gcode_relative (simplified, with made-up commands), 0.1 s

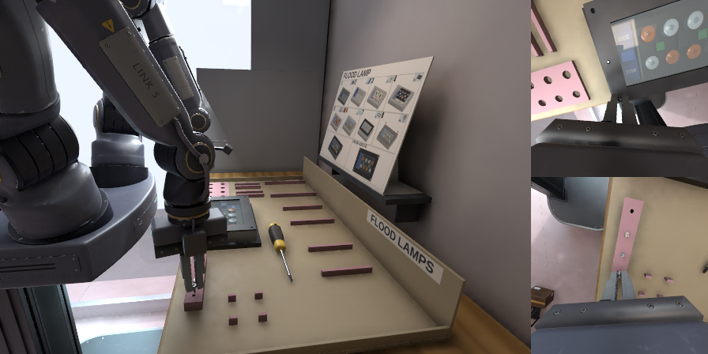R 313 -275 55, 0 0 -100, 96 28 0, 7. L 299 115 66, -1 0 -100, -35 -94 0, 8. Base. Camera 369 -672 365, 15 94 -30, 99 -15 2

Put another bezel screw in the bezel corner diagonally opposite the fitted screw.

T1 G91 G1 X7.3 Y11.4 Z9.8 A0.0 B0.0 C5.5 S0.0
T2 G91 G1 X0.0 Y0.0 Z0.0 A0.0 B0.0 C0.0 S0.3
